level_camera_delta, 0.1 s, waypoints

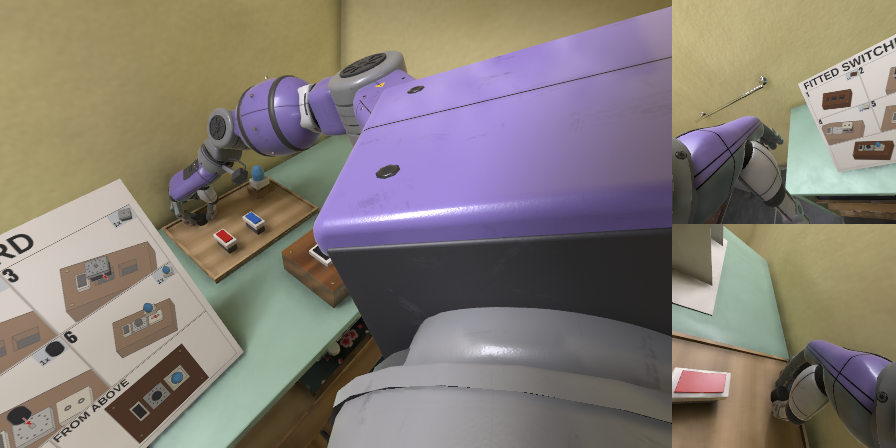R -289 477 523, -6 99 13, -96 -3 -26, 18, tips 15 30 124, 24 63 125, 6 62 125, -10 40 65. L -366 236 -170, 0 100 0, 95 0 -30, 96, tips 15 12 123, 21 -106 124, 4 -106 125, -13 -107 122. Base. Head -73 44. Camera 501, 0 69 72, 100 0 0

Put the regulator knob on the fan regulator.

R501470500499501500485t500507499i500497499m500497499r500500496 B501500500 E501500
